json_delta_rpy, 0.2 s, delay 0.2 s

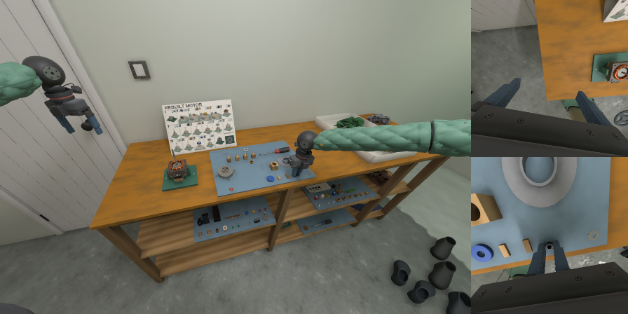R 750 -263 877, 0 0 -100, 32 -95 0, 16. L 657 651 1148, 0 0 -100, 0 -100 0, 110. Camera 148 9 1461, 78 6 -63, 7 -100 0

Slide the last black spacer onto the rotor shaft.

{"right": {"position": {"x": -0.1, "y": 0.8, "z": 8.4}, "grip": 0.07}}
